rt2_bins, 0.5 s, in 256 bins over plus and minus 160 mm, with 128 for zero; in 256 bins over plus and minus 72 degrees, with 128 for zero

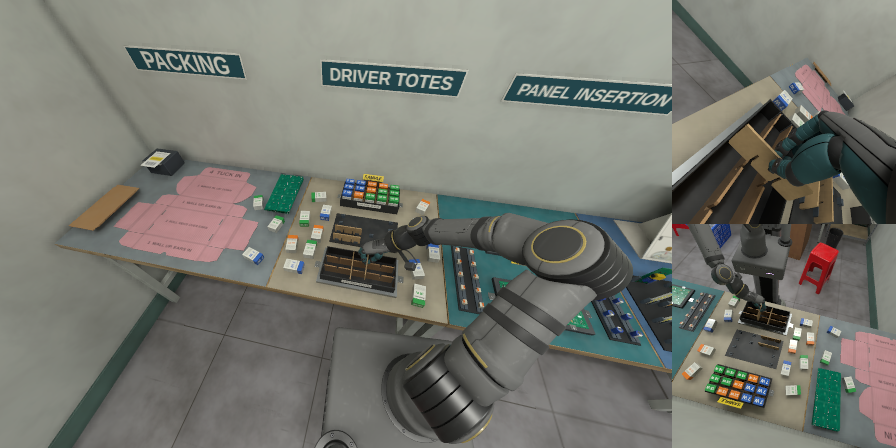R 402 108 85, 1 10 -100, 7 99 10, 0, tips 13 35 104, 18 45 105, 3 45 105. Base. Camera 15 168 752, 62 7 -78, 12 -99 0

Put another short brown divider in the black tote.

0 128 128 108 129 128 129 255 127 127 129 128 128 128 128 127 127 128 128 128
